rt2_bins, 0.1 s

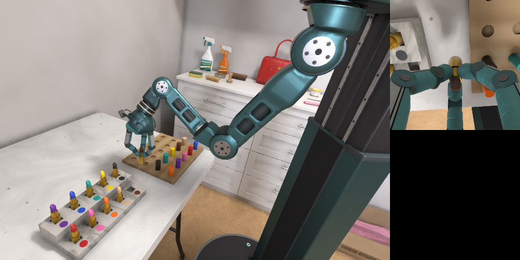R 492 -150 116, 0 0 -100, -92 -39 0, 10, tips 0 -12 152, 11 7 152, -13 7 152. Base. Camera 422 490 551, -15 -88 -46, -99 11 12

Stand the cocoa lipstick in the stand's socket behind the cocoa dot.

0 132 145 126 128 128 127 255 128 128 128 128 128 128 128 128 128 128 128 128
